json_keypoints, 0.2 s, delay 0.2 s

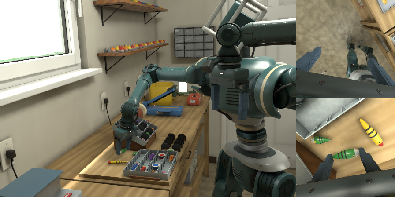R 440 -356 58, 14 -22 -97, 84 54 0, 61. L 314 274 375, 0 0 -100, 0 -100 0, 110. Base. Camera 831 946 603, -37 -90 -22, -92 39 -5
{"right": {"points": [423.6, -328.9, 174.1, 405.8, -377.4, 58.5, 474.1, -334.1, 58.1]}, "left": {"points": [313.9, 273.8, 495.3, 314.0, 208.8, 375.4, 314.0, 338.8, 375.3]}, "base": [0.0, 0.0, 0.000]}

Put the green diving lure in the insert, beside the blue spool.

{"right": {"points": [395.3, -306.7, 193.4, 406.5, -353.2, 77.7, 439.4, -290.3, 77.4]}, "left": {"points": [313.8, 273.9, 495.4, 313.8, 208.9, 375.4, 313.8, 338.9, 375.4]}, "base": [0.1, 0.0, 0.000]}
